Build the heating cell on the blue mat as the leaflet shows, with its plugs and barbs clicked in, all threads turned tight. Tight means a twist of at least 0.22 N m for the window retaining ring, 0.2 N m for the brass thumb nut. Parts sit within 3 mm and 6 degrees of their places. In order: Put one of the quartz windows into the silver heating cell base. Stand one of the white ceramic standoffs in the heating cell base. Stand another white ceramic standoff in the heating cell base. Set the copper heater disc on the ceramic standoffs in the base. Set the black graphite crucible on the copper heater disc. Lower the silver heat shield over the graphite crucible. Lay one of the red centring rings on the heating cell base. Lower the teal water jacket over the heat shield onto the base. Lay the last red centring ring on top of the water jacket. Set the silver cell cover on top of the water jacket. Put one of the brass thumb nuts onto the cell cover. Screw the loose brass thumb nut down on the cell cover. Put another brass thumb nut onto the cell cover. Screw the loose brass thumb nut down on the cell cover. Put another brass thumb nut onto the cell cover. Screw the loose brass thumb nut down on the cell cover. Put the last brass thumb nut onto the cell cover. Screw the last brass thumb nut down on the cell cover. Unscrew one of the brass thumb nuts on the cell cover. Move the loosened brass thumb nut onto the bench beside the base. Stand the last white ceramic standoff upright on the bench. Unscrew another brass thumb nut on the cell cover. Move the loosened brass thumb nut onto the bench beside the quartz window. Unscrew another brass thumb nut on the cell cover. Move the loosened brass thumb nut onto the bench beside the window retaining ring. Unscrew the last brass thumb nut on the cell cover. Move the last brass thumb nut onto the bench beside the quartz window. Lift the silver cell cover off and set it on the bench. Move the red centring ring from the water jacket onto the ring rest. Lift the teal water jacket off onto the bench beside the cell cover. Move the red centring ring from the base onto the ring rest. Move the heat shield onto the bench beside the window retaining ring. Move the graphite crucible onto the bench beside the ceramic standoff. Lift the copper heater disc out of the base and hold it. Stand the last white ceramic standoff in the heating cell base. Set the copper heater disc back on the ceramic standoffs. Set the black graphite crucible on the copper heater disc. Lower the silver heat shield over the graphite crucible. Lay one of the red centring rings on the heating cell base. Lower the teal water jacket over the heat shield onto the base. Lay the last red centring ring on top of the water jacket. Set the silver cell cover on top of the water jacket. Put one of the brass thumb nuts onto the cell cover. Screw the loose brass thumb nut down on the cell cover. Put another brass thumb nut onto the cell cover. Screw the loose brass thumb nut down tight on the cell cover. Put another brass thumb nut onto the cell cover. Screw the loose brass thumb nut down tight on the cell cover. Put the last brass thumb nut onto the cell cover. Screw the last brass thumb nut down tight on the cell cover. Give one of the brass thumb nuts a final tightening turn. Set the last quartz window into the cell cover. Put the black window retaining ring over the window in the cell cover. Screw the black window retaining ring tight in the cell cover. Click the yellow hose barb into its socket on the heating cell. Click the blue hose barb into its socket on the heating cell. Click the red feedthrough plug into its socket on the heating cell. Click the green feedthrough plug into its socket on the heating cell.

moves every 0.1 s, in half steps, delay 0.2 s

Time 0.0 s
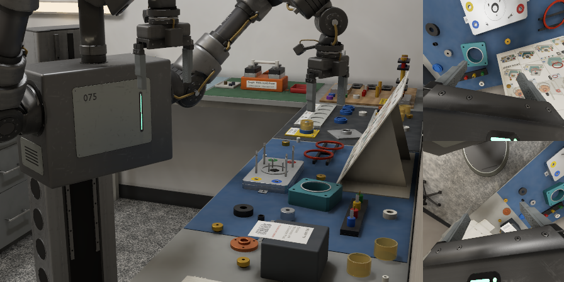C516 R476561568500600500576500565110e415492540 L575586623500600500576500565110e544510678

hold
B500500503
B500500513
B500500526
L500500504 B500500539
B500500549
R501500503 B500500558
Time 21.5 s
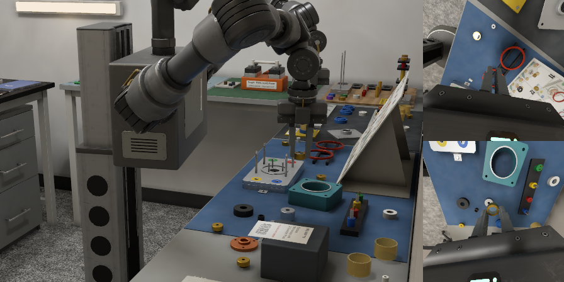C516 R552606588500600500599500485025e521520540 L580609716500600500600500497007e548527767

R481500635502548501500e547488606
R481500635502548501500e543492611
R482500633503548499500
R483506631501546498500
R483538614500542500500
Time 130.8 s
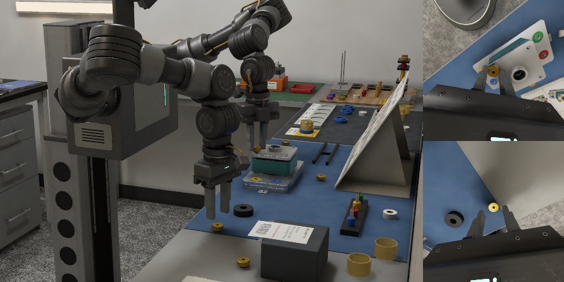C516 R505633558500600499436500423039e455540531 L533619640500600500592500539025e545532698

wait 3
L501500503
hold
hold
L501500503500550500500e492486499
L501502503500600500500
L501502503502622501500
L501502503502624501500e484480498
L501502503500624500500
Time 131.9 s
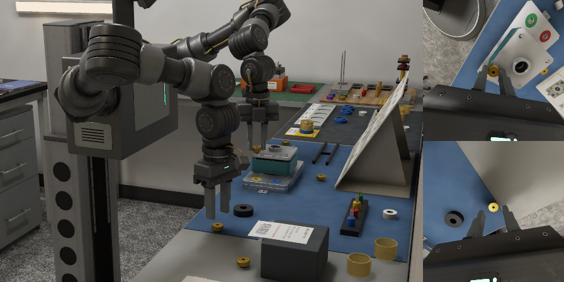C516 R505633557500600499436500423039e455540531 L532619640500600500599500484025e544529698

L501502503501622498500
L501502503501624498500e483478495
L501502503502624501500
L502502501502624501500
L502502501500624500500e483480495
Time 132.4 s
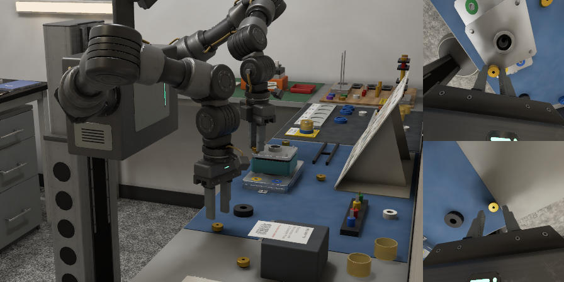C516 R505633557500600499436500423039e455540531 L532619640500600500529500404025e540524697

L502502501500622500500
L502502501500624500500
L502502501500624500500
L502502501500622500500e477478493
L502502501500622500500
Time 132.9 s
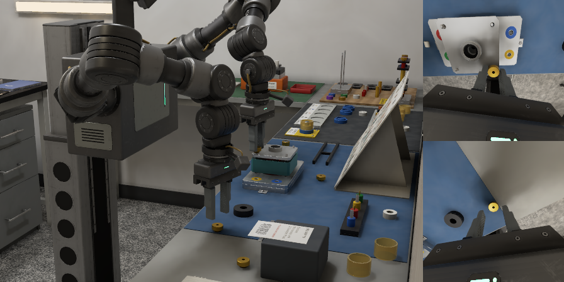C516 R505633558500600499436500423039e455540531 L532619640500600500426500433025e536519696

L502502501500622500500
L502502501500624500500
L502502501500622500500e476482490
L502502501500622500500
L502502501502624501500
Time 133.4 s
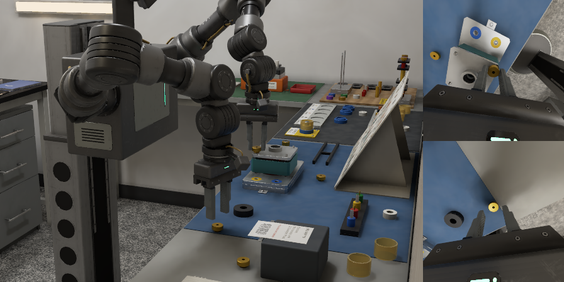C516 R505633558500600499436500423039e455540531 L533619640500600500407500537025e530514695

L502502501503622499500e492496494
L502502501500624500500
L502502501500624500500
L501502503500614500500
L501502503500574500500
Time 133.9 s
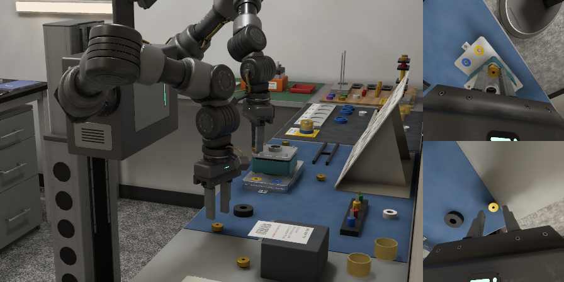C516 R505633558500600499436500423039e455540531 L533620640500600500493500600025e527512693

L501502503502532501510
hold
L501500503500488500500
L500498500500446500500
L498500499500404500500e514510503
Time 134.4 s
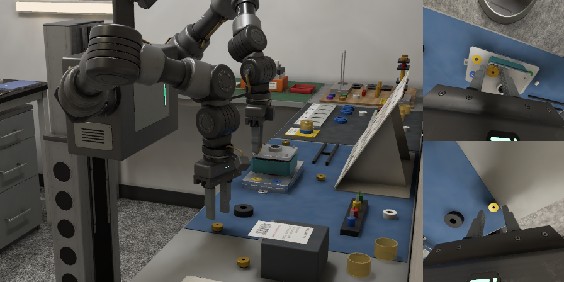C516 R505633558500600499436500423039e455540531 L533620640500600500524500597035e525511693

L498502499501382498500
L500500500499376497500
L500498500498376499500
L500500500498378499500
L500500500500376500500e517516505
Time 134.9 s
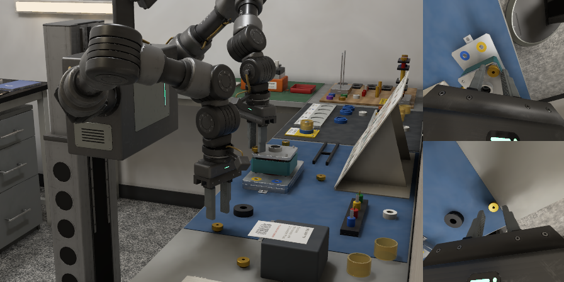C516 R505633557500600499436500423039e455540531 L533620640500600500431500573035e531515695

L500500500500376500500
L500500500500378500500
L500500500500378500500
L500500500501376498500e514514502
L500500500501376498500
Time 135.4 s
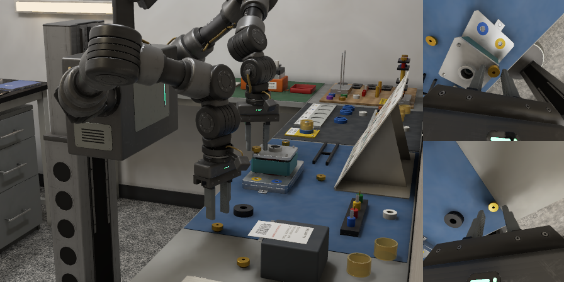C516 R505633558500600499436500423039e455540531 L533620640500600500405500470035e536520696

L500500500499378497500
L500500500498376499500e516518504
L499500502500376500500
L500500500500378500500
L500500500500378500500
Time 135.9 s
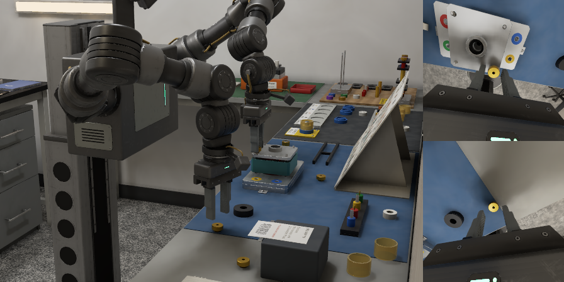C516 R505633558500600499436500423039e455540531 L533620640500600500486501401035e540524697

L500500500500378500500e513516501
L500500500501378498500
L498500499501378498500
L497500501498378499500e512520503
L500500500498378499500
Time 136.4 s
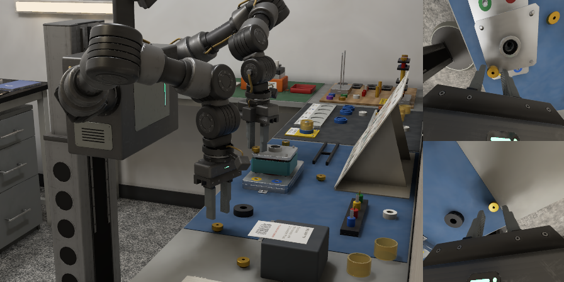C516 R505633558500600499436500423039e455540531 L533620640501600501583500444035e544530697

L499500502500376500500e502502501
L502500501500384500487e496494498
L500500500500424500500
L500500500500468500500
hold
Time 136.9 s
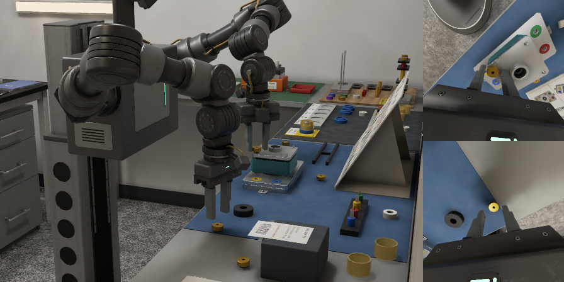C516 R505633558500600499436500423039e455540531 L533620640500600501593499538032e545531698

hold
hold
L501500503500500500496
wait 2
L501500503500550500500
L501500503500600500500e487482499
L501500503500622500500
L501500503500626500500
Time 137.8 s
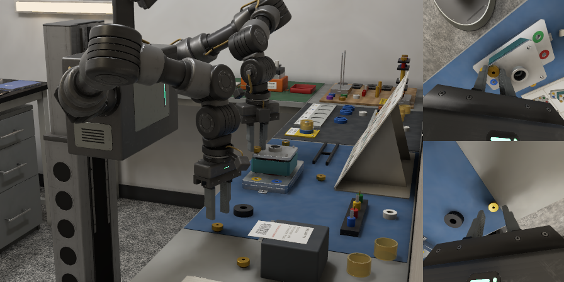C516 R505633557500600499436500423039e455540531 L533620640500600500598500519024e544530698

L501500503502626501500e484478496
L501500503502624501500
L502500501501624498500
L502500501500626500500e482478497
L502500501500624500500
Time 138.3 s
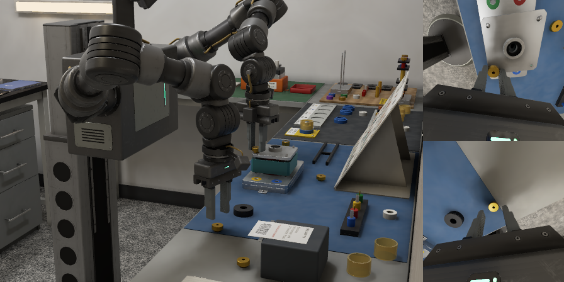C516 R505633557500600499436500423039e455540531 L532620640500600500560500420024e541525697

L502500501500624500500
L502500501500624500500e481478494
L502500501500624500500
L502500501501622498500
L502500501501622498500
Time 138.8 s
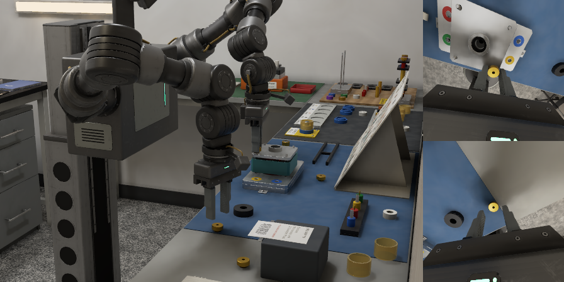C516 R505633558500600499436500423039e456539531 L532620640500600500454500411024e536520696

L502500501500622500500e476480495
L502500501500622500500
L502500501500622500500
L502500501502622501500
L502500501502622501500e474480489
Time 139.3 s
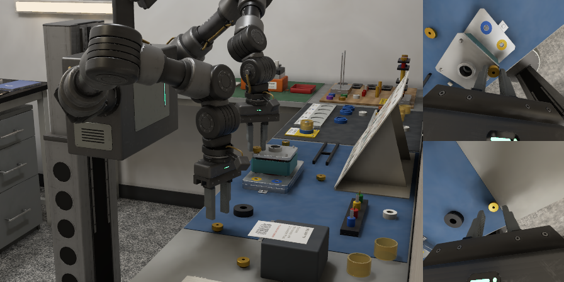C516 R505633558500600499436500423039e455540531 L532620640500600500400500503024e531515695

L502500501500622500500e483488493
L502500501500622500500e494496498
L502500501500622500500
L502500501500622500500e500500500
L502500501500616500500
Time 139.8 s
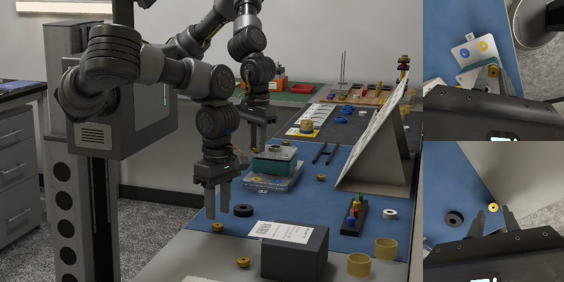C516 R505633557500600499436500423039e455540531 L533620640500600500458500591024e527513693

L501500503500576500500
L501500503500532500510
hold
L501500503501490498500
L500500500501446498500
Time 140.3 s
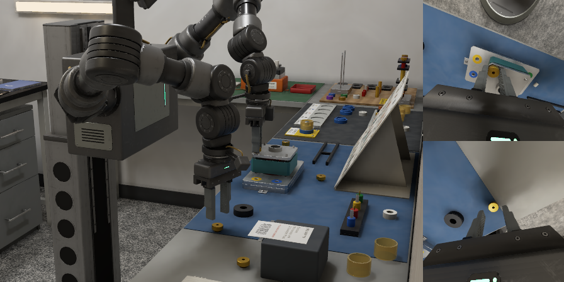C516 R505633557500600499436500423039e455540531 L533620640500600500525500597030e527512693

L499500497500404500500
L501500498500382500500
L500500500500378500500
L499500502498378499500e518514508
L499500502498378499500
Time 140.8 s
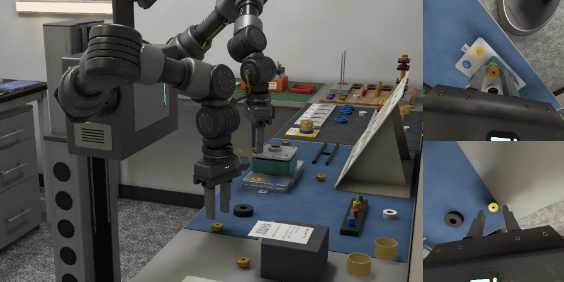C516 R505633557500600499436500423039e455540531 L533620640500600501457499590034e532516695

L499500502500378500500
L500500500500376500500
L500500500501376498500e514516502
L500500500501376498500
L498500499498376499500
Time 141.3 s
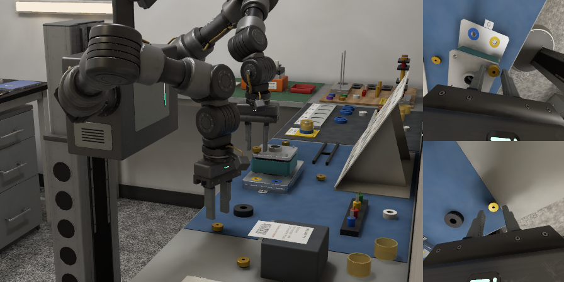C516 R505633558500600499436500423039e455540531 L533620640500600500400500501034e537520696

L500500500498376499500e516518504
L500500500500378500500
L500500500500376500500
L500500500500376500500
L500500500501378498500e511516500
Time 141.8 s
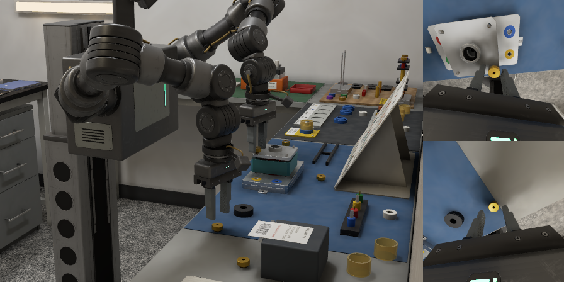C516 R505633558500600499436500423039e455540531 L533620640500600500456500410034e541526697

L499500502501378498500
L497500501500380500500
L500500500500376500500e513516501
L502500501500378500500
L500500500500378500500e504506500
